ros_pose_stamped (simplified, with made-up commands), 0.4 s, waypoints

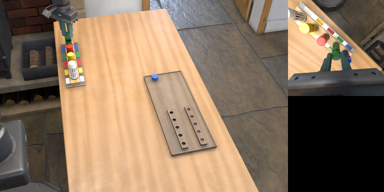R 410 433 127, 0 0 -100, -69 73 0, 24. Base. Camera 359 -895 1040, 20 68 -71, 96 -28 0
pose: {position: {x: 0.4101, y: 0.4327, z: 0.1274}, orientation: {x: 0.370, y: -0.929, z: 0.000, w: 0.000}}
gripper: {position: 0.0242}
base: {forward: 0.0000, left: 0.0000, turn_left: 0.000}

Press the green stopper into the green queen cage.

pose: {position: {x: 0.4097, y: 0.4323, z: 0.1192}, orientation: {x: 0.370, y: -0.929, z: 0.001, w: -0.001}}
gripper: {position: 0.0013}
base: {forward: 0.0002, left: -0.0002, turn_left: -0.001}
